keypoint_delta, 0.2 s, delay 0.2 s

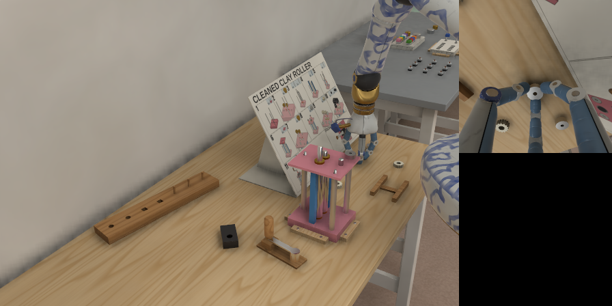R 351 768 1331, -1 100 -1, 17 1 99, 20, tips 0 -19 146, 16 8 146, -15 9 146. Base. Camera 785, -2 48 87, 100 5 0

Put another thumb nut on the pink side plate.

R492449477508501515490500486t500509496i488493493m512493493
